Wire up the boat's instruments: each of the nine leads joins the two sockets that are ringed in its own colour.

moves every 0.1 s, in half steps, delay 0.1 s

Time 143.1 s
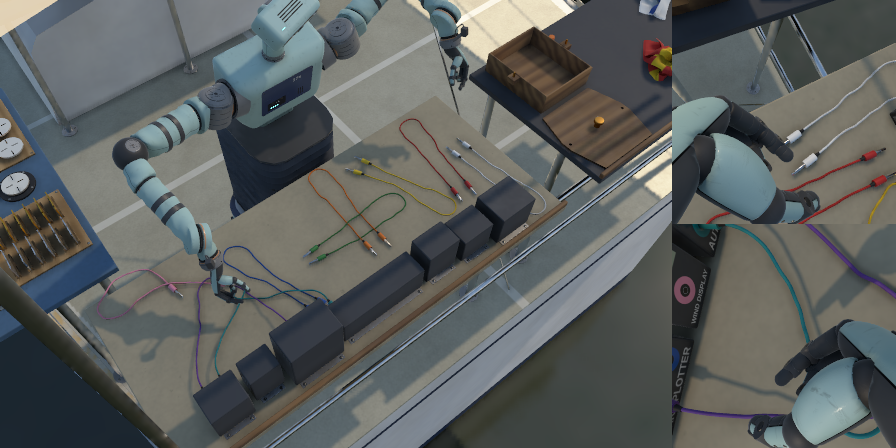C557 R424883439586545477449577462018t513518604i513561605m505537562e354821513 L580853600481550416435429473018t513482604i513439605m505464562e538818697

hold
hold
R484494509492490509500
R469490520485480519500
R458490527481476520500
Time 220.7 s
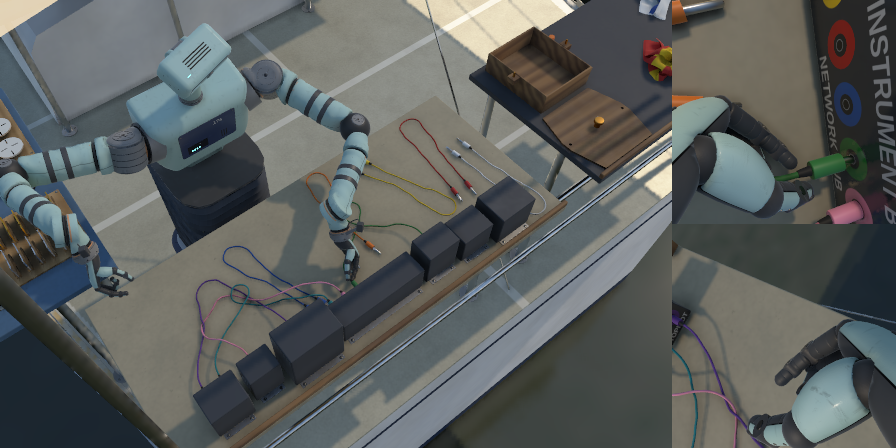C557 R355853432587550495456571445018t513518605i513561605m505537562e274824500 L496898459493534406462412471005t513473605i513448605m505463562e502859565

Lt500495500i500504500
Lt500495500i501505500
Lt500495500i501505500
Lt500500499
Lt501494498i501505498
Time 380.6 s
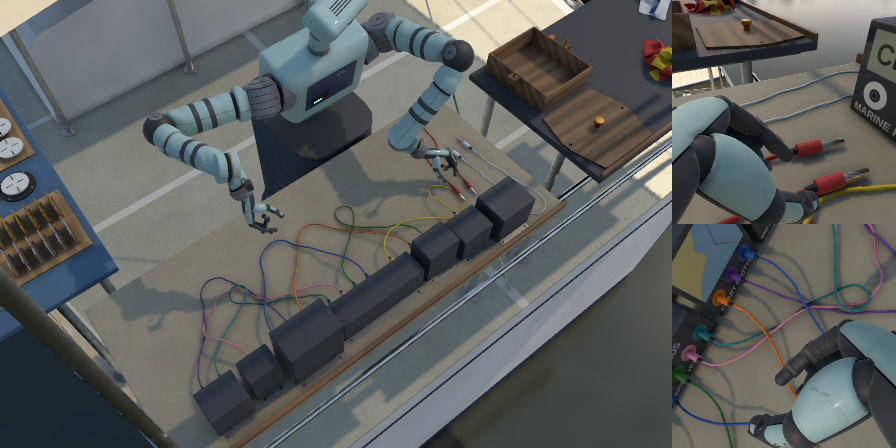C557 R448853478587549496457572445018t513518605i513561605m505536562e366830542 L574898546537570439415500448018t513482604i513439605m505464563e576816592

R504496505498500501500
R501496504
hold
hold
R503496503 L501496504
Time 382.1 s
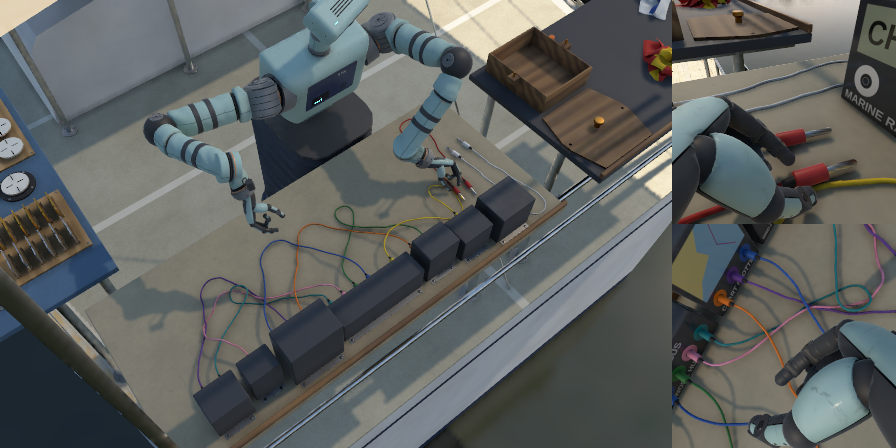C557 R449853478587550496457571445018t513518605i513561605m505536562e366830542 L578904541537570440415500448011t513477604i513444605m505464563e574820590

L505506496500502500500t500497500i500504500
L502500499m500500499
Lt500494498i501506498m500500498
Lt500493498i501507498m500500497
Lt500490497i501509497m500500497
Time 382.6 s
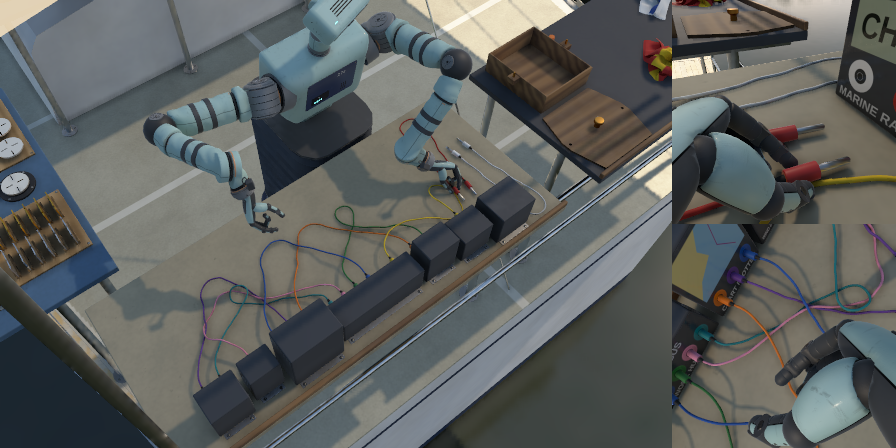C557 R449853478587550496457571445018t513518605i513561605m505536562e366830542 L579905540537570439414500448004t514473604i513449604m506463561e575822589

Lt500494499i501505499m500500497
Lt500496499i501503499m500500497
Lt499497500i500502500
Lm500500498
hold
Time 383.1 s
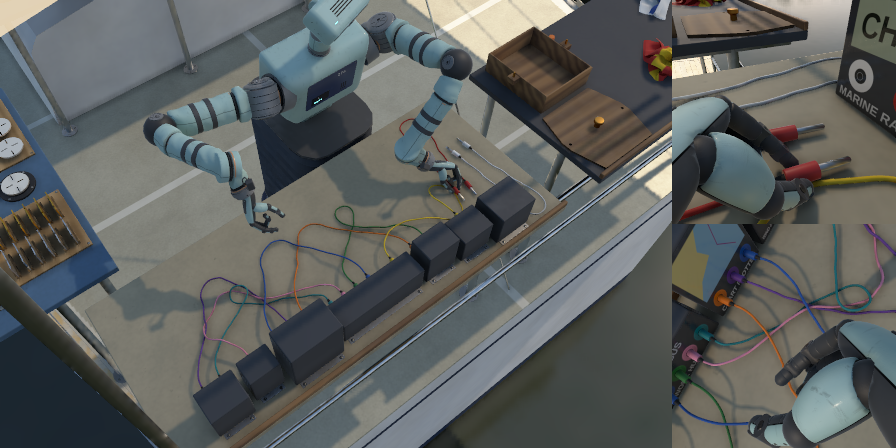C557 R449853478587550496457571445018t513518605i513561605m505536562e366830542 L579905540537570439414500448004t514472604i513449605m506463557e575822589

L501496502t500494498i501506498
L501484502t500493498i501507498m500499498
L501468502t500494498i501506498
L501444502t500496499i501504499
L499428504m500500501
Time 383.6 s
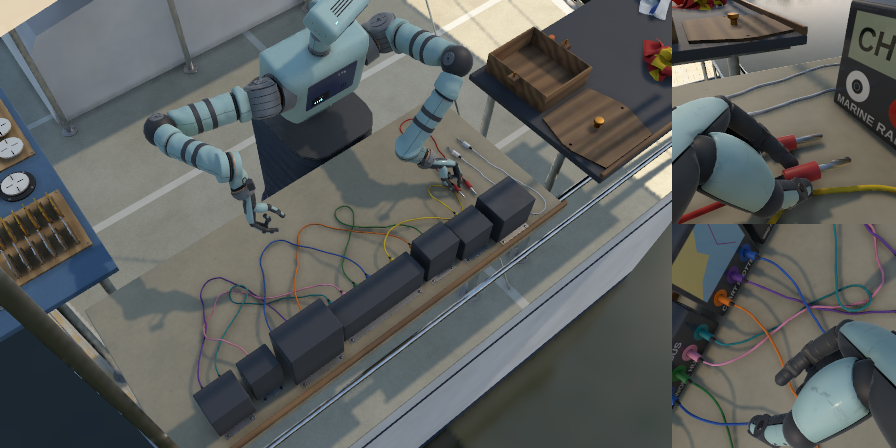C557 R449853478587550496457571445018t513518605i513561605m505536562e366830542 L579901540537570439414500448003t513472604i513450605m506462555e575819590

L499450504
Li500504499
hold
hold
hold
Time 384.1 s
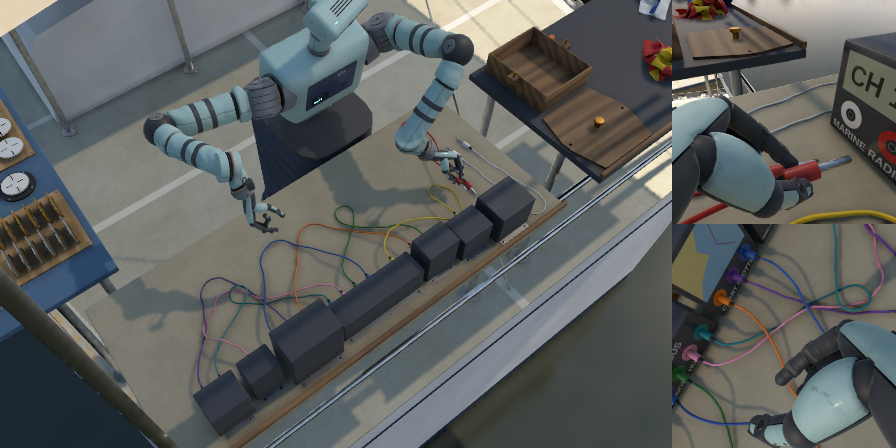C557 R449853478587550496457571445018t513518605i513561605m505536562e366830542 L579893540537570439414500448004t513472604i513449605m506462556e575812593

hold
B500496500
B500485500
B500471499
B500458499
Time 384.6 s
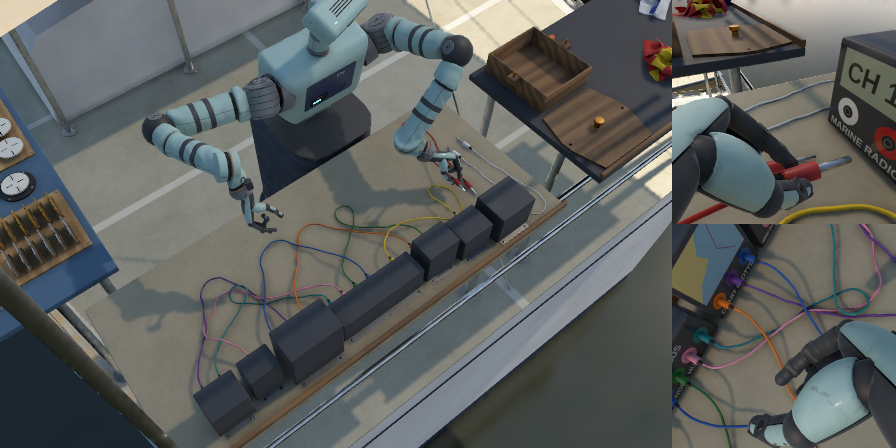C557 R447852477586550495456570444018t513518605i513561605m505536562e364830541 L577893538536570439414499448004t513472604i513449605m506462556e573812592

B500448498
B500444498
B500445498
B499452499
B499463499
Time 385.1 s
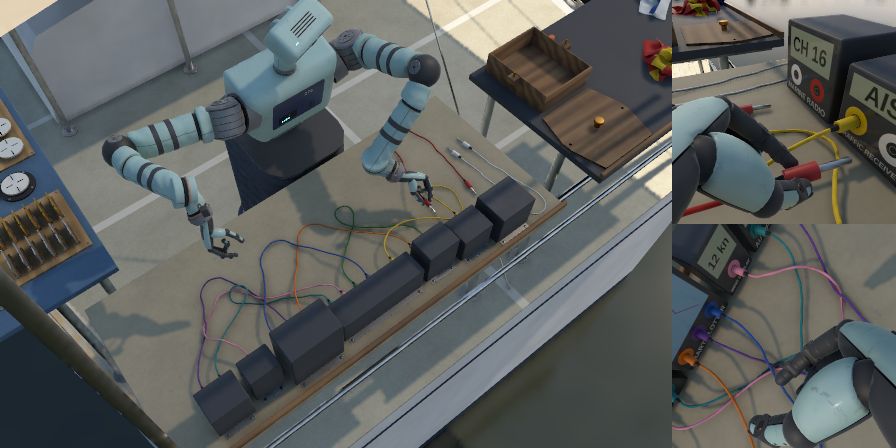C557 R421854458587549495456571445018t513518605i513561605m505536562e342830525 L552893519537570439414501449004t513472604i513449605m506462556e551812574

B500478499
hold
hold
hold
hold
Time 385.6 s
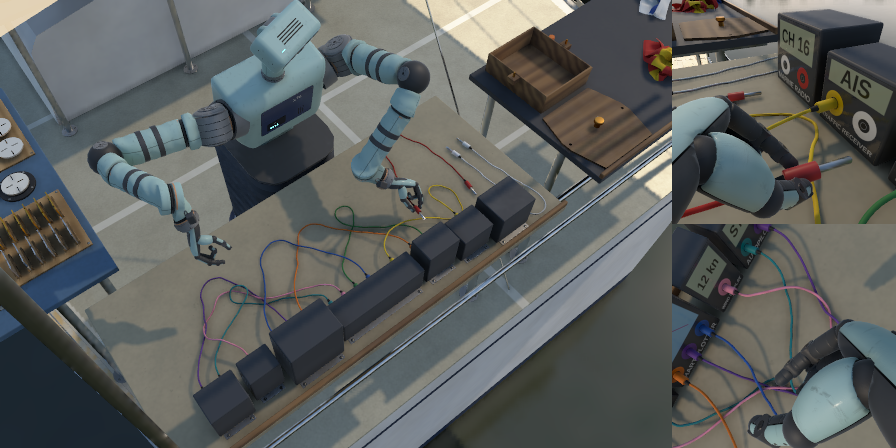C557 R416853454587550495456571445018t513518605i513561605m505536562e333830518 L547893515536570439414500449004t513472604i513449605m506462556e542812568

hold
hold
hold
hold
hold
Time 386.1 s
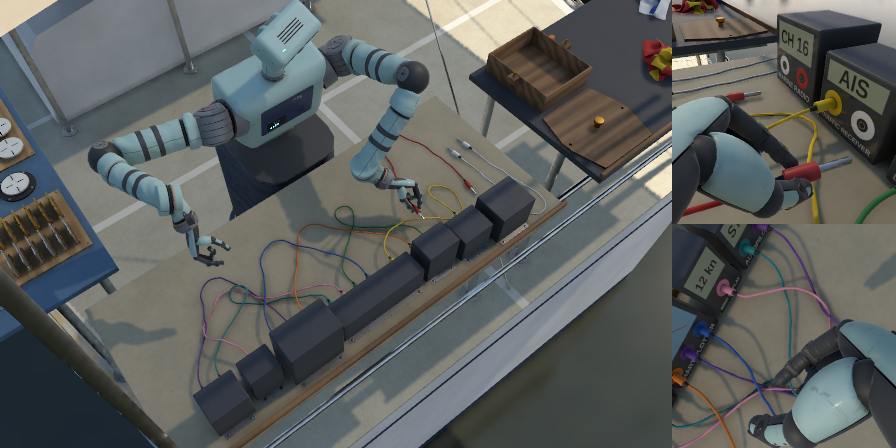C557 R415853454587549495456571445018t513518605i513561605m505536562e333830519 L546893514536570439414500449004t513472604i513449605m506462556e542812568

hold
hold
L483486491493498512500
L467476481485496526500
L454476474482496529500
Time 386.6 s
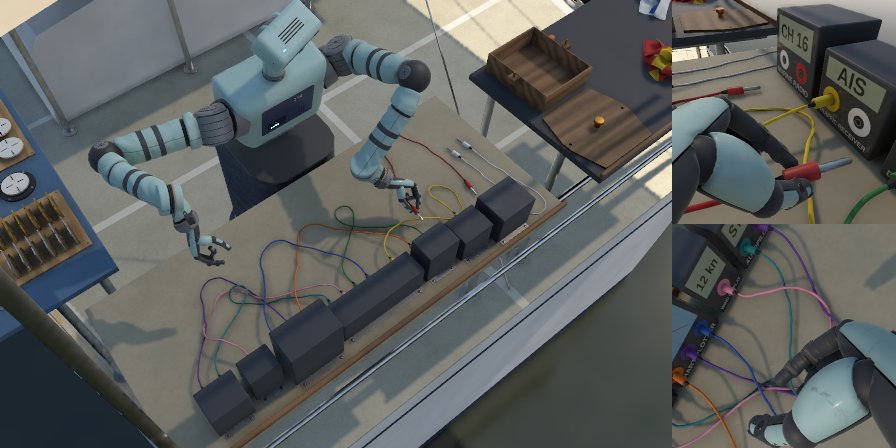C557 R415853454587550495456571445018t513518605i513561605m505536562e333830519 L543891513533570437415493448004t513472604i513449605m506462556e542812569

L443480471482496529500
L433486466482496529500t500496499i501505499
L429492461482498529500
L428498457482498529500
L430504455480496529500t500495499i501506498
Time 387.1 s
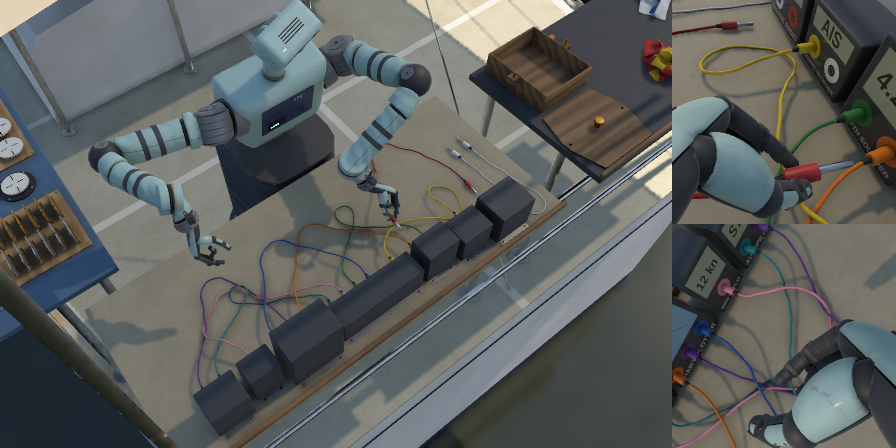C557 R415853454587550495456571445018t513518605i513561605m505536562e333830519 L525888502517565426423462449004t513472604i513449605m506462556e543815568

L435510453480496529500t501494498i501507497m500500499
L445516450479496527500t501492498i501508497m500500498
L458522446479496527500t501491497i501509497
L472528442481498527500t501490497m500500498
L487532445482498524500
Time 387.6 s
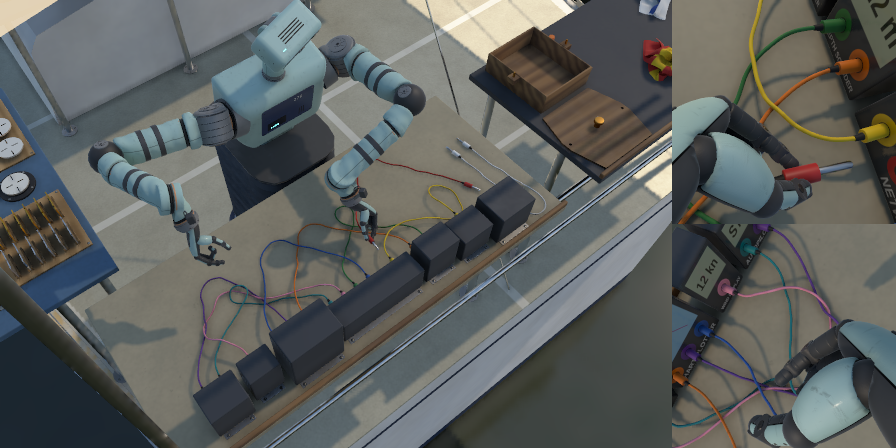C557 R415853454587550495456571445018t513518605i513561605m505536562e333830519 L510892487504553416439434455003t512472604i513450605m506462554e540827561

L502530453484498522500i502510497
L517516461489500512500t502491497
L522504470495500504500
L514498485
Lt501492498i500508497
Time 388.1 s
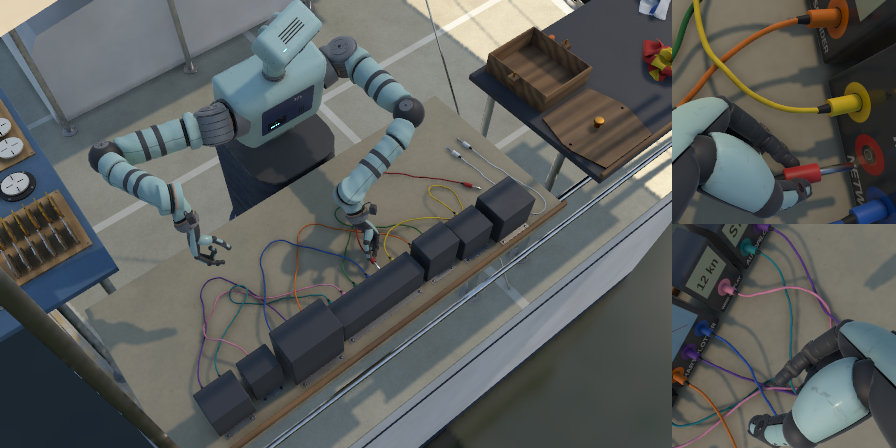C557 R415853454587550495456571445018t513518605i513561605m505536562e333830519 L512898475499546411449423461003t513471604i514450605m506462553e540838560

Lt501496499i500505498
Li500504499m500500501
L502498501t501496499m500500502
L510500497
L515504493m500500502
